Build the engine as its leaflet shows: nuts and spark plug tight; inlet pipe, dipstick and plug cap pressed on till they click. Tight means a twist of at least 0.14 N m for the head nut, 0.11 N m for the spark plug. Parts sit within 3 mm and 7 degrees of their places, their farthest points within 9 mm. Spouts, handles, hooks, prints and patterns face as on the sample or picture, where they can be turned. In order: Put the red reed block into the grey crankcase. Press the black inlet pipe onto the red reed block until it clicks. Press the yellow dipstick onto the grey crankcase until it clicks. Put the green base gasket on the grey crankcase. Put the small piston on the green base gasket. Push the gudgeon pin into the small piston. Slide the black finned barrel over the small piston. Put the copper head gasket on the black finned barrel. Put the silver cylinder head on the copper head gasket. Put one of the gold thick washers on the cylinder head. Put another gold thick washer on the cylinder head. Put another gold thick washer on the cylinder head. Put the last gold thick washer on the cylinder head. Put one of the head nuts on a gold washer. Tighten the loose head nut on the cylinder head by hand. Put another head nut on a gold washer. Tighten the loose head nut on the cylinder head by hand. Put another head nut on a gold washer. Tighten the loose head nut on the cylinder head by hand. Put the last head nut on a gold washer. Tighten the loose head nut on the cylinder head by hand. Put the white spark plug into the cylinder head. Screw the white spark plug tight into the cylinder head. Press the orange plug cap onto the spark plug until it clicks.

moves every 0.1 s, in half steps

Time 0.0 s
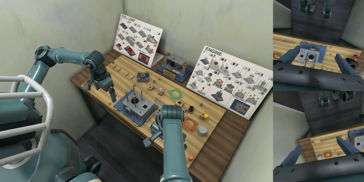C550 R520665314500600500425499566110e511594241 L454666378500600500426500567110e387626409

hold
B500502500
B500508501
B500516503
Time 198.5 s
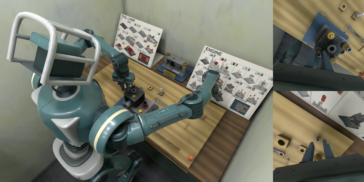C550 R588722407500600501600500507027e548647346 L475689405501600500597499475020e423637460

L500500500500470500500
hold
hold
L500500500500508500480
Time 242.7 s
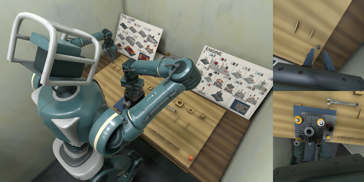C550 R485689395500600501597501475020e536604347 L438722516499600500410499544027e382655467

R500502500500374500500e518532502
R500500500500376500500
R498500501502374499500 L500500500
R500500500502374499500e512526503
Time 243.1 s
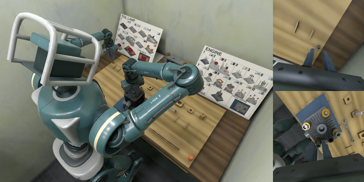C550 R485689395499600501580500560020e540610348 L438722516499600500410499544027e382656467

R499500498500374500500
R500500500500374500500
R500502500500374500500e508522501
R500502500502374499500
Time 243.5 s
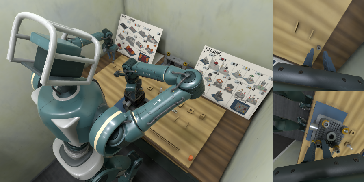C550 R485689395499600501503499600020e542616348 L438723516499600500410499544027e383655467

R500500500502372499500
R500500500502374499500
R500500500500376497500e505518504
R500500500499376498500
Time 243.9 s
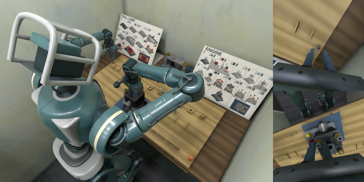C550 R485689395499600501424499565020e544620348 L438722516499600500410499544027e383655467

R500500500500374500500e503512500
R500500500500382500500
R499500498502424499500
R500500500500468500500
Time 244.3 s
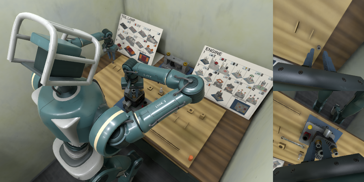C550 R485689395499600501400499494020e544623349 L438722516499600500410499544027e383656467

hold
R500500500
R499500498500494500500
R500500500500452500500
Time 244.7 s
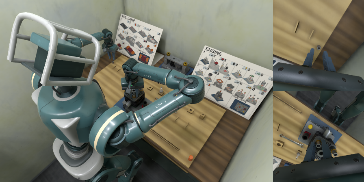C550 R485689395499600501401499490020e545623348 L438722516499600500410499544027e382655467

R500500500502416499500
R500500500502432499500
R500500500500470500500
hold
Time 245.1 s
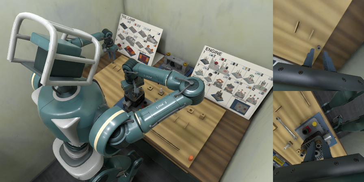C550 R485689395499600501413500450020e545626349 L438722516499600500410499544027e382655467

hold
R500500500500500500480
hold
hold
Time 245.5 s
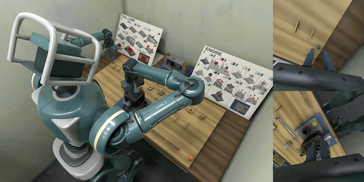C550 R485689395499600501414499450012e545626349 L438722516499600500410499544027e382655467

R500500500
hold
hold
R500500500500548500500e496486501
R500500500500596500500
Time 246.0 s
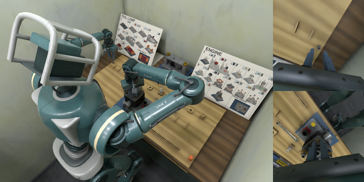C550 R485689395499600501405499470012e545625349 L438722516499600500410499544027e382655467

R500500500498620501500
R500500500498622501500e494482499
R500500500498620501500
R500500500498620501500
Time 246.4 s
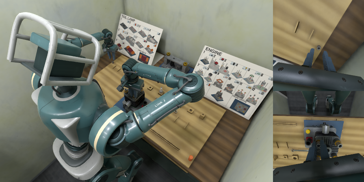C550 R485689395500600501415499552012e544621348 L438722516499600500410499544027e383655467

R500500500498622501500e494480499
R500500500500622503500
R500500500500620503500
R500500500500620503500e492478496
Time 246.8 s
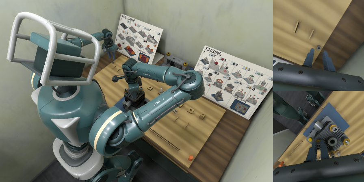C550 R485689395500600501485499599012e543617348 L438722516499600500410499544027e383655467

R498500501501620502500
R498500501501620502500
R498500501501620502500e490476497
R500500500501620502500
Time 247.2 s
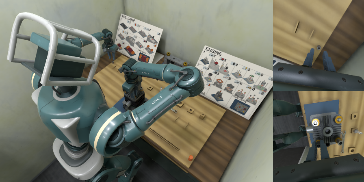C550 R485689395500600501564500576012e541612348 L438722516499600500410499544027e383655467

R501500502501622502500
R501500502501622502500e486474498
R500500503501622502500
R500500503500620503500
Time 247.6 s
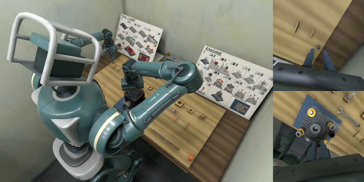C550 R485689395500600501600500501012e538607348 L438722516499600500410499544027e382655467

R501500502500622503500e480468497
R501500502501622502500
R501500502500622500500
R501500502500612500500
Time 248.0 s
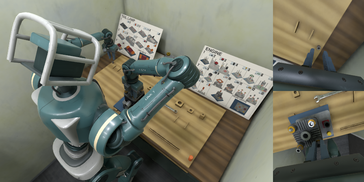C550 R485689395500600501566501425012e533600347 L438722516499600500410499544027e382655467

R501500502501572502500
R501500502501530502500
hold
hold
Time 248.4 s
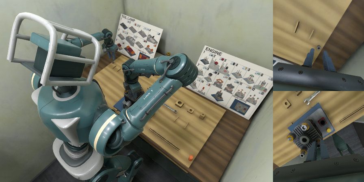C550 R485689395500600501547501412012e532598347 L438722516499600500410499544027e382655467

R501500502501528502500
R501498502501558502500
R501498502501572502500e479476498
R501498502501566502500
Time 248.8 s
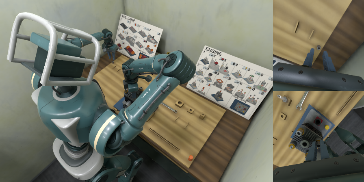C550 R485690395499600501510501401012e529595347 L438722516499600500410499544027e382655467

R501498502501544502500
hold
hold
hold
